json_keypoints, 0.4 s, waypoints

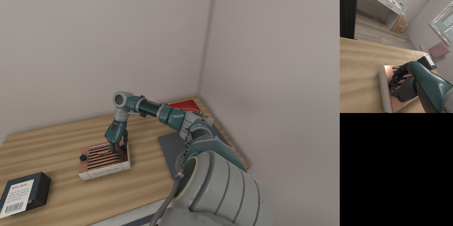R 460 -355 83, -1 -1 -100, -3 100 -1, 23, tips 15 29 124, 24 66 125, 6 66 125, -10 42 56, -22 42 51. Base. Head -64 44. Camera 89 -79 693, 31 -65 -69, -90 -43 0
{"arm": {"points": [461.5, -354.4, 202.8, 461.0, -376.5, 82.9, 459.8, -334.0, 82.6], "thumb": [15.4, 28.6, 123.9], "index": [24.0, 66.1, 125.1], "middle": [6.4, 66.1, 124.8], "ring": [-10.2, 41.6, 55.9], "little": [-22.1, 42.0, 50.9]}, "base": [0.0, 0.0, 0.000], "head": [-1.125, 0.764]}

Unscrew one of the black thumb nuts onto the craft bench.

{"arm": {"points": [459.7, -354.9, 202.8, 440.4, -373.4, 83.1, 477.1, -338.7, 82.5], "thumb": [15.4, 24.6, 123.9], "index": [23.1, 70.1, 125.2], "middle": [6.4, 70.1, 124.8], "ring": [-10.4, 41.2, 55.8], "little": [-21.7, 42.1, 50.8]}}
